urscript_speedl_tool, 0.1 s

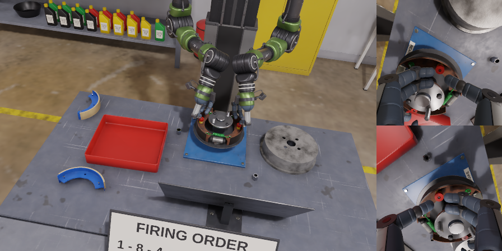R 115 839 989, 3 100 5, 54 -5 84, 17, tips 0 -18 129, 12 16 130, -12 16 130. L 265 837 965, -2 100 5, 26 6 -96, 17, tips 0 17 129, 12 -16 131, -12 -16 131. Base. Camera 1821, 5 67 74, 100 -7 0

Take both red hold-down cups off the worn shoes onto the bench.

speedl(in_tool([-0.024, -0.006, 0.088, 0.00, 0.00, 0.00]), a=5) # right
rq_move(220) # right
set_thumb([0.000, 0.000, 0.000]) # right
set_index([0.000, 0.000, 0.000]) # right
set_middle([0.000, 0.000, 0.000]) # right
speedl(in_tool([-0.003, 0.016, 0.105, 0.00, 0.00, 0.00]), a=5) # left
rq_move(221) # left
set_thumb([0.000, 0.000, 0.000]) # left
set_index([0.000, 0.000, 0.000]) # left
set_middle([0.000, 0.000, 0.000]) # left
set_base([0.000, 0.000, 0.00])
